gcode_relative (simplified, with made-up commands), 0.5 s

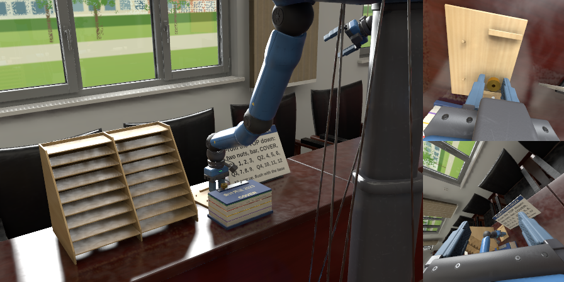R 589 -87 1356, 49 70 -51, 25 -68 -69, 94. L 471 416 787, 0 0 -100, 59 -81 0, 35. Base. Camera -1108 517 1509, 95 -5 -30, -6 -100 -3

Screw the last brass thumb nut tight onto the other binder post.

T2 G91 G1 X-0.4 Y0.0 Z0.3 A0.0 B0.0 C0.0 S20.9
